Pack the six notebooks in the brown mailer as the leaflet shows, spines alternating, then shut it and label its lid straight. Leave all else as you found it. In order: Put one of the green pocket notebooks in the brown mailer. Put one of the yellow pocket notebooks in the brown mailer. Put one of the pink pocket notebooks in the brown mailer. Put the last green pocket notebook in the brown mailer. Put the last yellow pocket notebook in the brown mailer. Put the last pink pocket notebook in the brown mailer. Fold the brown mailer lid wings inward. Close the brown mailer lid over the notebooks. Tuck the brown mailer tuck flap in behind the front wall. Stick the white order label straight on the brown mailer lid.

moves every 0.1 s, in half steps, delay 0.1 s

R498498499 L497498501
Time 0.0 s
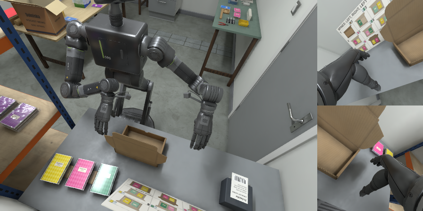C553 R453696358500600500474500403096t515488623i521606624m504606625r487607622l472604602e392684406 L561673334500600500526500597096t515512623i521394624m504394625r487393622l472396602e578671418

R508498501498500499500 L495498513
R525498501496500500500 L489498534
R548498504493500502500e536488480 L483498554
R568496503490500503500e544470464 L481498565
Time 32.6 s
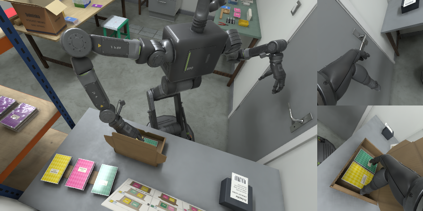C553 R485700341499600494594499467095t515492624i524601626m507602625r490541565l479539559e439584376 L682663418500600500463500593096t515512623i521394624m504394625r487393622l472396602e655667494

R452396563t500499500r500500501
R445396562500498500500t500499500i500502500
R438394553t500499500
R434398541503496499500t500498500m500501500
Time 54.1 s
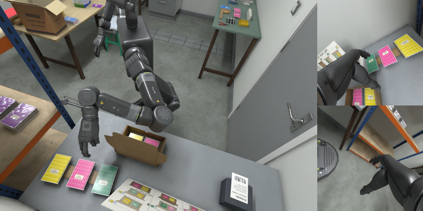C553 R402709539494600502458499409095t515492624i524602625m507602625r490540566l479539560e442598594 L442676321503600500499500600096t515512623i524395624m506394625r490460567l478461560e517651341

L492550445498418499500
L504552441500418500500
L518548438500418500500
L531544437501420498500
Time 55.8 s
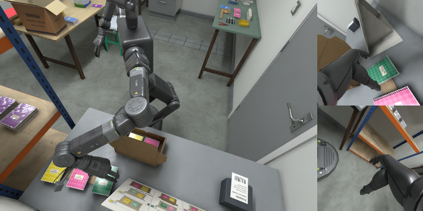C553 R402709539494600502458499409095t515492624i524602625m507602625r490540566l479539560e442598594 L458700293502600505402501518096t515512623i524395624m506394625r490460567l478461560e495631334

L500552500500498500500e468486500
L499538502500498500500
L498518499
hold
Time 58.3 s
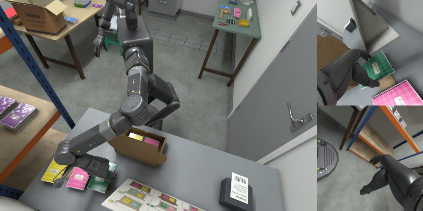C553 R402709539494600502458500409095t515492624i524602625m507602625r490540566l479539560e442598594 L454702295502600505404501529083t515502625i524404625m506404625r490459557l479460552e493627335

L428478573501580498500r500499499l500499499
L431484576500582500500
L439488577500582500500
L446490576500582500500r500498499e520518499
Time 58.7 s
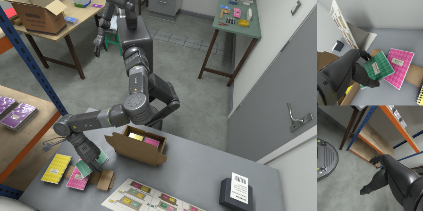C553 R402709539494600502458500409095t515492624i524602625m507602625r490540566l479539560e442598594 L440697310505600503435501576083t515502625i524404625m506404625r490458556l478459551e495626335

L453492574502584501500
L460492573502582501500
L469492572502582501500
L476494570500582500500
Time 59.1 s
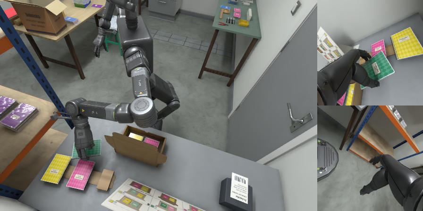C553 R402709539494600502458500409095t515492624i524602625m507602625r490540566l479539560e442598594 L431696325506600499490501599083t515502625i524404625m506404625r490457556l478459551e500631335

L486498568502584501500e563626525
L495496567502584501500e565620537
L506496561500582500500e568602546
L513496559500582500500e569584553
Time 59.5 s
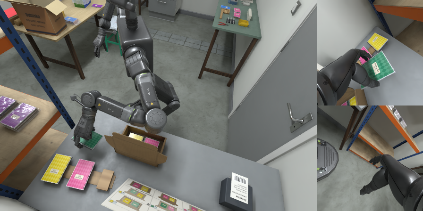C553 R402709539494600502458499409095t515492624i524602625m507602625r490540566l479539560e442598594 L429695340504600497548501588083t515502625i524404625m506404625r490457556l478459551e512654340

L527498556500584500500e579574566
L540498550500584500500e583560574
L556498544500584500500
L571498537500582500500
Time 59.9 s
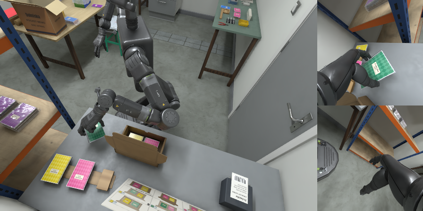C553 R402709539494600502458499409095t515492624i524602625m507602625r490540566l479539560e442598594 L435694351502600495590501544083t515502625i524404625m506404625r490457556l478459551e528670353

L594498524500578500500
L610500509500572500500e573524604
L623502489501562498500e551534600
L626502475501548498500e537524586
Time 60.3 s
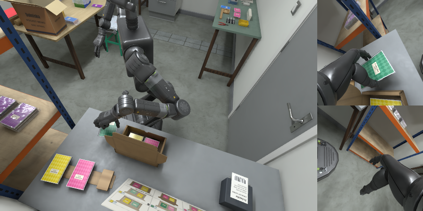C553 R402709539494600502458499409095t515492624i524602625m507602625r490540566l479539560e442598594 L456694355498600494600502492083t515502625i524404625m506404625r490457556l478459551e545676374

L621504462501534498500
L613504454501522496500
L592504457501512496500
L567504466501506496500
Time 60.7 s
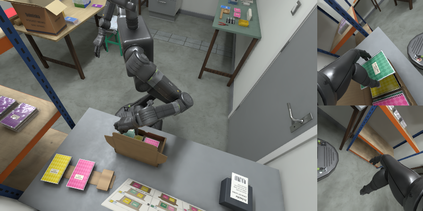C553 R402709539494600502458499409095t515492624i524602625m507602625r490540566l479539560e441598594 L481694348497600494596502471083t515502625i524404625m506404625r490457556l478459551e552679389

L534502479501504498500
L510500491
hold
hold
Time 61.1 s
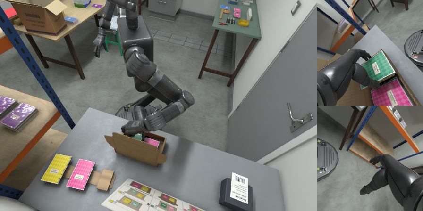C553 R402709539494600502458499409095t515492624i524602625m507602625r490540566l479539560e441598594 L488695344497600495595502468083t515502625i524404625m506404625r490457556l478459551e554678391

L497500501501500498500
hold
L497504497
L496516490500498500500
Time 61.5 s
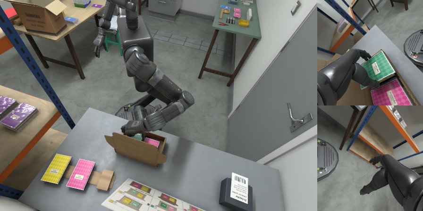C553 R402709539494600502458499409095t515492624i524602625m507602625r490540566l479539560e441598594 L488695345497600495595501468083t515502625i524404625m506404625r490457556l478459551e554678390

L492530482
L491546479503496499500
L493552480
L494550487500498500500
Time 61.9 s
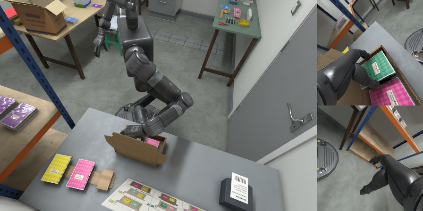C553 R402709539494600502458499409095t515492624i524602625m507602625r490540566l479539560e441598594 L487703341498600496595501470083t515502625i524404625m506404625r490457556l478459551e552679390

L496538494
L496530499
L498520499t500491501i499505501m500505500
Lt500498500i500501500m500501500
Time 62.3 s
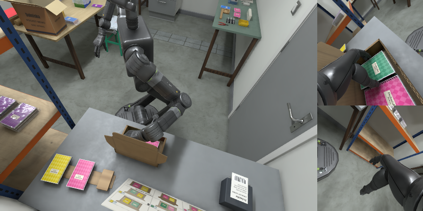C553 R402709539494600502458499409095t515492624i524602625m507602625r490540566l479539560e441598594 L486711340498600496596501471083t515502625i524404625m506404625r490457556l478459551e551682391

Lt500501500i500499500m500499500
L498498499t500501500i500498500m500498500
Lt500502500i500498500m500498500
Lt500502500i500497500m500497500
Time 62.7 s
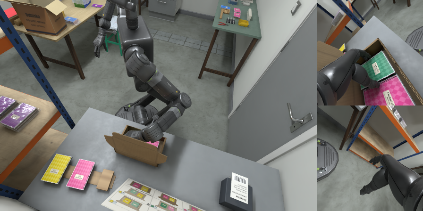C553 R402709539494600502458499409095t515492624i524602625m507602625r490540566l479539560e441598594 L487712340498600495596501471087t515504624i524402625m506402625r490457556l478459551e551683392

Lt500503500i500497500m500496500r500501501l500501501
hold
Li500499500m500497500
Lr500500501
Lm500497499
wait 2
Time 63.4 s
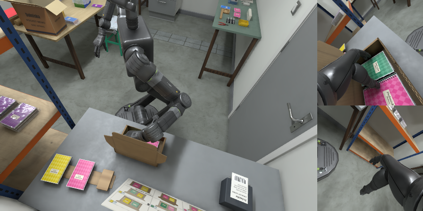C553 R402709539494600502458499409095t515492624i524602625m507602625r490540566l479539560e441598594 L487712340498600495596501471094t515507624i524398625m506399625r490458557l478460552e551683392

Lm500498500
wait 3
L499478497
L496456499
L493434502
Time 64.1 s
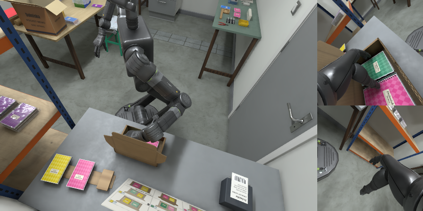C553 R402709539494600502458499409095t515492624i524602625m507602625r490540566l479539560e441598594 L487710339497600495596501471095t515507624i524398625m506397625r490458557l478460552e551682391

L484420507t500501500i500499500r500501502l501501502
L459410516t500502500r500503504l501501505
L434410525i500499500r500502506
L415414529
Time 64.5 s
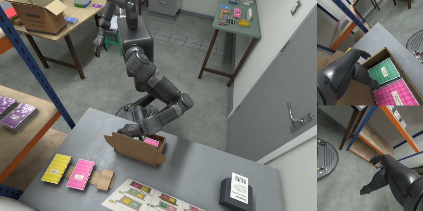C553 R402709539494600502458499409095t515492624i524602625m507602625r490540566l479539560e441598594 L483694341497600495596501471096t515508624i524397625m506397625r490459559l479460554e551678385

L404422524t500502500i500499500r500499503l500500502
L395430516r500500502l500500502
L389438508500498500500m500499500r500500502e431470404
L383450497r500500502l500500502e422460404
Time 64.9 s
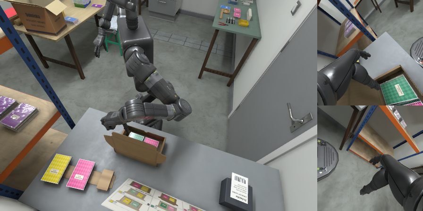C553 R402709539494600502458499409095t515492624i524602625m507602625r490540566l479539560e441598594 L464678346498600495596500471096t515510624i524396625m506397625r491460564l479461558e544670367

L382462483t500501500i500499500m500498500e426442415
L381478470502498501500m500499500e430432427
L383492458501496503500t500501500m500499500e433430441
L388510445499496502500m500499500
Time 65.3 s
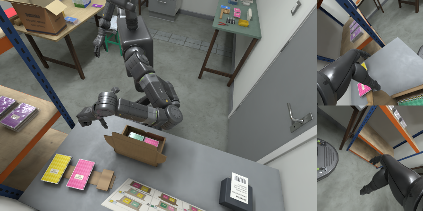C553 R402709539494600502458499409095t515492624i524602625m507602625r490540566l479539560e442598594 L439669343499600496596500472096t515511623i524396625m506395625r491460566l478461559e528658348

L395526435499496502500
L405540426499496502500
L413552420499496502500
L422562415497496501500
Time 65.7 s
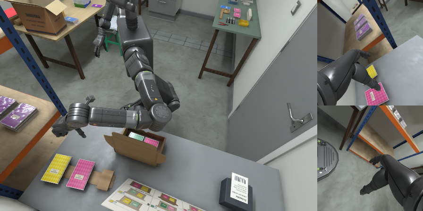C553 R402709539494600502458499409095t515492624i524602625m507602625r490540566l479539560e442598594 L417673330499600496597500474096t515512623i524395625m506394625r490460566l478461559e513644338

L433568415497494501500
L443574417497494501500e424450491
L454572426499494502500e423452498
L468560440497494501500e436470498
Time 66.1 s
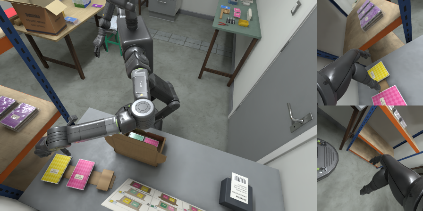C553 R402709539494600502458499409095t515492624i524602625m507602625r490540566l479539560e442598594 L403687313499600496597500477096t515511623i524395625m506394625r490460566l478461560e497632335

L483544457497494501500e454484501
L494526478
hold
hold
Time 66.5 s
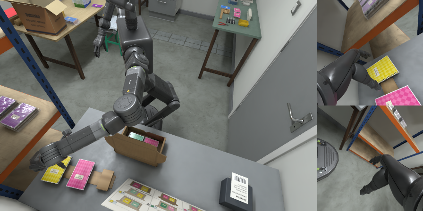C553 R402709539494600502458500409095t515492624i524602625m507602625r490540566l479539560e442598594 L398697304499600496598500480096t515511623i524395625m506394625r490460566l478461560e486628334

hold
hold
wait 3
L501500503
hold
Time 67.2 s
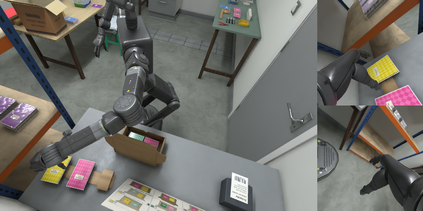C553 R402709539494600502458500409095t515492624i524602625m507602625r490540566l479539560e442598594 L398697304498600495598501480096t515511623i524395625m506394625r490460566l478461560e486628334

L500498500
hold
L497508501500498500500
L499526502
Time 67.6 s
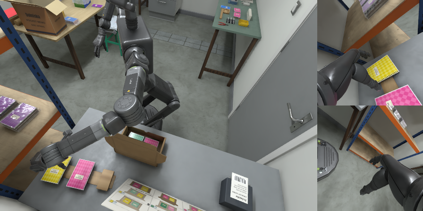C553 R402709539494600502458500409095t515492624i524602625m507602625r490540566l479539560e442598594 L398697304498600495598501481096t515511623i524395625m506394625r491460566l478461560e487628334

L499544502499498502500
L499556502e485506500
L499554502
L499542502498498499500
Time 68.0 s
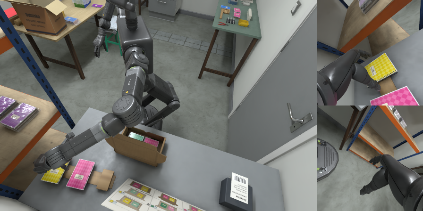C553 R402709539494600502458499409095t515492624i524602625m507602625r490540566l479539560e442598594 L398705304498600495598501482096t515511623i524395625m506394625r490460566l478461560e485629334

L499526502
L499510502
hold
hold
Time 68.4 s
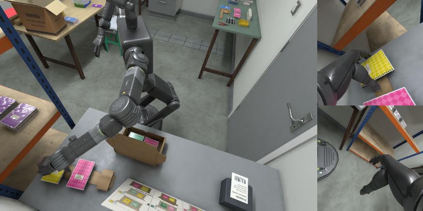C553 R402709539494600502458500409095t515492624i524602625m507602625r490540566l479539560e442598594 L398712304498600495598501483096t515511623i524395625m506394625r490460566l478461560e483630334

Lt500494501i500507501m500506500
Lm500511500
Lt500493501i500506500
Li500504500m500505500
Li500503500m500502500
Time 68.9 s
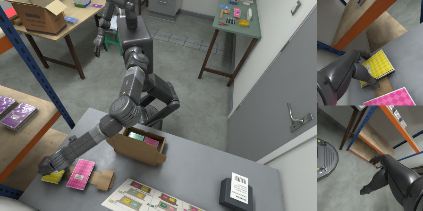C553 R402709539494600502458500409095t515492624i524602625m507602625r490540566l479539560e442598594 L398712304498600494598501483089t515506624i524402626m506403625r491460566l478461560e483630334

Lt500499501i500501500m500502500
Lt500492502i499504501m500506500r500500498l501500498
Lt500485502i499507501m500509500r500500497
Lt500484503i499507501l501500497
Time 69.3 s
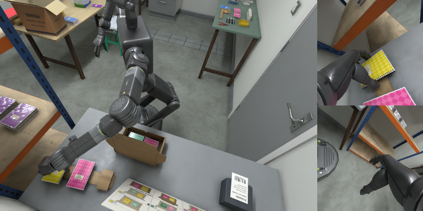C553 R402709539494600502458500409095t515492624i524602625m507602625r490540566l479539560e442598594 L398712304498600494598501483086t515505625i524404625m506404625r491460566l479461559e483630334

Lt500484502i500508501m500509500r500500497
Lr499500497l500500498
Lm500509500l500500498
Lr500500497l500500498
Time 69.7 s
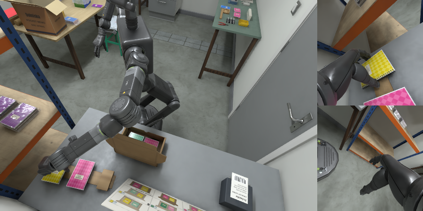C553 R402709539494600502458500409095t515492624i524602625m507602625r490540566l479539560e442598594 L398711304498600494598501483084t515504625i524405626m506405625r490460562l479461556e483630334

L500492500
L499480502r500499497l500499498
L499464508
L500448522
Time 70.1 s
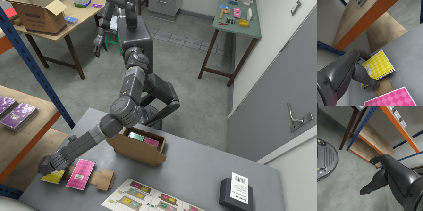C553 R402709539494600502458500409095t515492624i524602625m507602625r490540566l479539560e442598594 L398710304498600495598501483083t515504625i524406626m506405625r490460559l479460554e483630334

L507448552500502500500r500499498l500499498
L517464593500504500500
L530482620500506500500
L540490626502506501500r499498499l500499499
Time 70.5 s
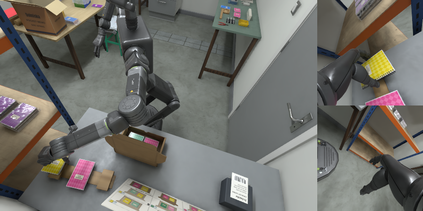C553 R402709539495600502458500409095t515492624i524602625m507602625r490540566l479539560e442598594 L400701315498600494598501481083t515504625i524406626m506405625r490459557l478459552e493628334

L550492619502506501500e587622519
L562492610500506500500e579630534
L583492595501506498500e584618548
L600488578501506498500
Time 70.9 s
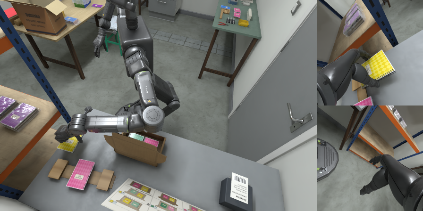C553 R402709539494600502458500409095t515492624i524602625m507602625r490540566l479539560e442598594 L410699340496600495597502477083t515504625i524406626m506406625r490457556l478458551e512651339

L612486559
L619486541499504497500
L627488522500506496500
L630490504501506496500e589534600
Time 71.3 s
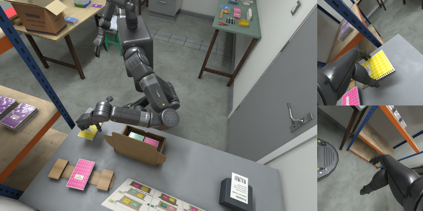C553 R402709539494600502458499409095t515492624i524602625m507602625r490540566l479539560e442598594 L433697354496600494597503474083t515504625i524406626m506406625r489457556l478458551e530671355

L628492491
L630492481501504498500
L630492472e545524593
L628494465501504496500e527524578
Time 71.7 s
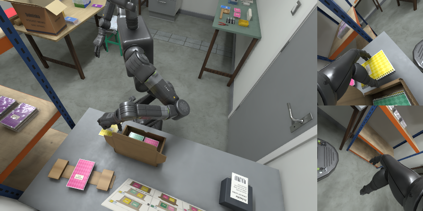C553 R402709539494600502458499409095t515492624i524602625m507602625r490540566l479539560e442598594 L460695354496600495596502472083t515504625i524406626m506406625r489457556l478458551e547678377

L627496458e525508562
L624498452
L621500451499502497500
L616502451e531468525
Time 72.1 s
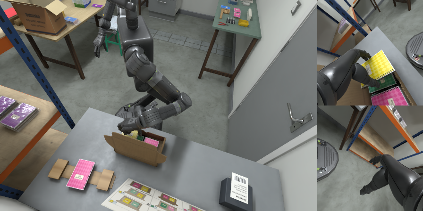C553 R402709539494600502458499409095t515492624i524602625m507602625r490540566l479539560e441598594 L486694347496600495596502471083t515504625i524406626m506406625r489457556l478458551e552681391

L599502457e526466515
L573500467500502500500e517476507
L543500478e508484501
hold
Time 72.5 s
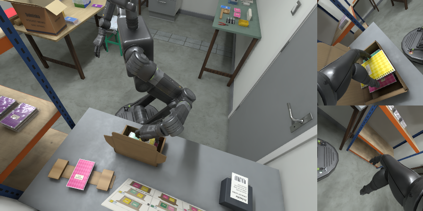C553 R402709539494600502458499409095t515492624i524602625m507602625r490540566l479539560e441598594 L507695339496600495595502470083t515504625i524406626m506406625r489457556l478458551e556676395

hold
hold
hold
hold
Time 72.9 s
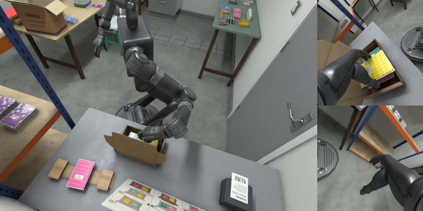C553 R402709539494600502458499409095t515492624i524602625m507602625r490540566l479539560e441598594 L509695338497600495595502470083t515504625i524406626m506406625r489457556l478458551e557675395

hold
L499498497
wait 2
Lt499485502
hold
L496500499
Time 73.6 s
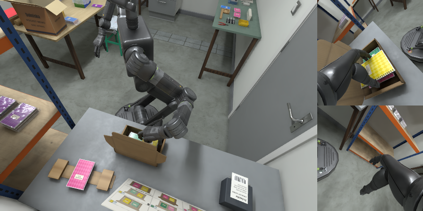C553 R402709539494600502458499409095t515492624i524602625m507602625r490540566l479539560e441598594 L510695337497600495595502470083t514504625i524406626m506406625r489457556l478458551e557675395

L492510493
L489522485501500498500
L487538480
L488550480
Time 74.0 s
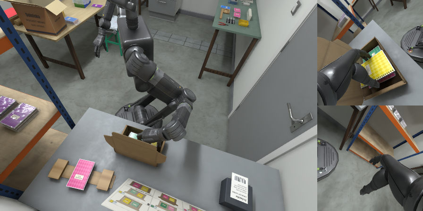C553 R402709539494600502458499409095t515492624i524602625m507602625r490540566l479539560e441598594 L508699335497600495595501470083t514504625i524406626m506406625r489457556l478458551e556676394

L491550486
L495540491
L497530497t501485502
L498522499t501489502i500505501m500507500
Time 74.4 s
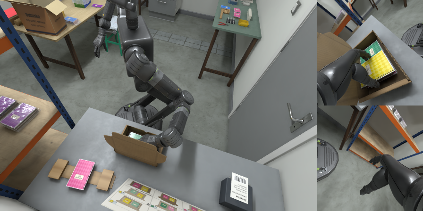C553 R402709539494600502458499409095t515492624i524602625m507602625r490540566l479539560e441598594 L507709333497600496595501470083t514504625i524406626m506406625r489457556l478458551e554679393

L497512501t500496501i500502500m500502500
Lt500501500i500499500m500499500
Lm500498500
Lt500501500i500498500m500498500
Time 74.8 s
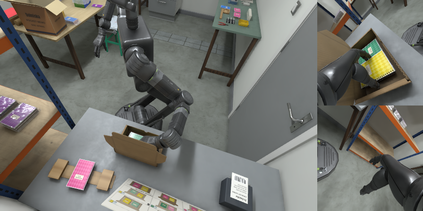C553 R402709539494600502458499409095t515492624i524602625m507602625r490540566l479539560e441598594 L507711333497600495595501470086t514506625i524405626m506405625r489457556l478458551e553680394

Lt500501500i500498500m500498500
hold
Lt500501500i500496500m500495500r500502504l501502503
Lr500501503l500501503
Lt501501500i500497500r500502507l500501503
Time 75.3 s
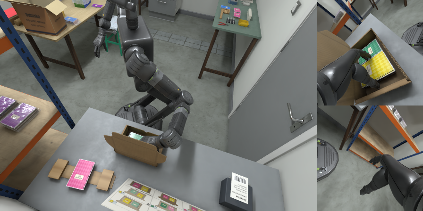C553 R402709539494600502458499409095t515492624i524602625m507602625r490540566l479539560e441598594 L507711333497600495595501470092t514507624i524400626m507400625r490458558l478459552e553680394

Lr500500504l501503504
Lr500500504l501502504
Lr500500502
L498494499r500500502
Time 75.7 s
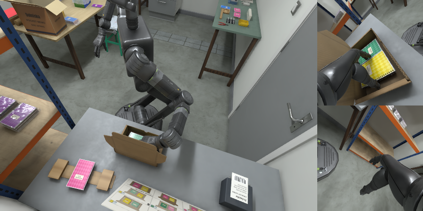C553 R402709539494600502458499409095t515492624i524602625m507602625r490540566l479539560e441598594 L507711333497600495595501470094t515508624i524398626m507398625r490459563l478461557e553680394

L498478499r500500502l501500502
L498456499
L495434502r500501501
L488418508
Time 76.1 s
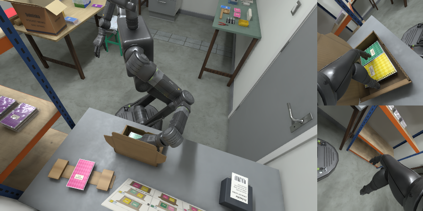C553 R402709539494600502458499409095t515492624i524602625m507602625r490540566l479539560e441598594 L507705333497600495595501470094t515508624i524399626m507398625r490459565l479461559e554679393

L463412524r500501501
L436412541
L427418548
L432424546
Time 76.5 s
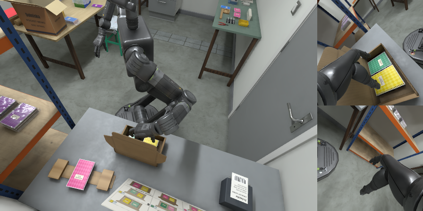C553 R402709539494600502458499409095t515492624i524602625m507602625r490540566l479539560e441598594 L498687339498600495595501470094t515508624i524399626m507398625r490460566l479461559e555674388

L447440535
L464458525
L480478512
hold
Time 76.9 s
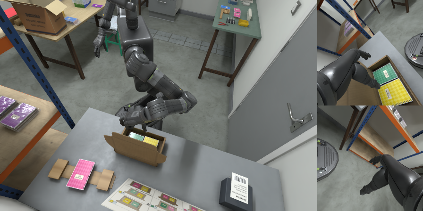C553 R402709539494600502458499409095t515492624i524602625m507602625r490540566l479539560e441598594 L488675346498600495595501470094t515508624i524399626m507398625r490460566l479461559e554670383

hold
hold
B500502504
B500506516
